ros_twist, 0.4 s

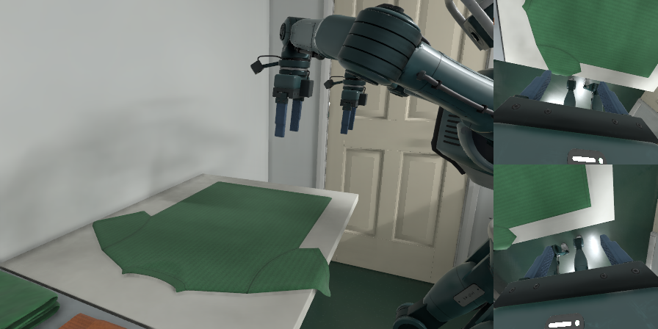R 402 -181 1077, 8 0 -100, 0 -100 0, 89. L 473 191 1119, 8 0 -100, 0 -100 0, 89. Base. Camera 216 914 1226, 44 -87 -24, -89 -45 -1

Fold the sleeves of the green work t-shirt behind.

right_twist: {linear: {x: 0.048, y: -0.037, z: -0.156}, angular: {x: 0.00, y: -0.20, z: 0.00}}
right_gripper: {position: 0.071}
left_twist: {linear: {x: -0.067, y: 0.056, z: -0.185}, angular: {x: 0.01, y: -0.21, z: 0.02}}
left_gripper: {position: 0.072}
cmd_vel: {linear: {x: 0.000, y: 0.000}, angular: {z: 0.000}}
